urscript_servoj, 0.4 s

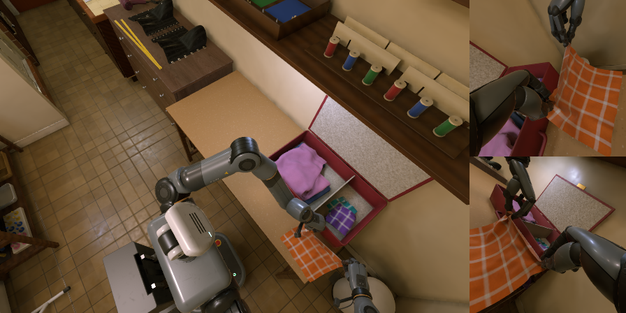R joints 10 82 -32 91 -31 34 95, 566 -329 153, 27 27 -92, 65 66 39, 0, tips 17 41 124, 24 51 125, 6 46 124, -14 43 56. L joints 125 16 -138 98 34 -11 127, 538 -140 140, -3 -1 -100, -79 61 2, 0, tips 18 -44 121, 24 -58 126, 6 -51 123, -14 -43 56. Torso joints 659. Base. Camera 132 -133 1218, 24 40 -88, 86 -51 0
servoj([0.1827, 1.4267, -0.5652, 1.5802, -0.5342, 0.5968, 1.6568]) # right
rq_move(255) # right
set_thumb([0.017, 0.041, 0.124]) # right
set_index([0.024, 0.051, 0.125]) # right
set_middle([0.006, 0.046, 0.124]) # right
set_ring([-0.014, 0.043, 0.056]) # right
servoj([2.1779, 0.2825, -2.4015, 1.7170, 0.5856, -0.1837, 2.2108]) # left
rq_move(255) # left
set_thumb([0.018, -0.044, 0.121]) # left
set_index([0.024, -0.058, 0.126]) # left
set_middle([0.006, -0.051, 0.123]) # left
set_ring([-0.014, -0.043, 0.056]) # left
set_torso([0.659])
set_base([0.000, 0.000, 0.0000])

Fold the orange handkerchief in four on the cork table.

servoj([0.1832, 1.4296, -0.5667, 1.5827, -0.5379, 0.5927, 1.6586]) # right
set_thumb([0.022, 0.078, 0.105]) # right
set_index([0.022, 0.030, 0.115]) # right
set_middle([0.006, 0.032, 0.114]) # right
servoj([2.1751, 0.2857, -2.4013, 1.7181, 0.5819, -0.1856, 2.2087]) # left
set_thumb([0.022, -0.069, 0.108]) # left
set_index([0.022, -0.036, 0.116]) # left
set_middle([0.006, -0.038, 0.115]) # left
set_ring([-0.013, -0.042, 0.057]) # left
set_base([0.000, 0.000, 0.0003])
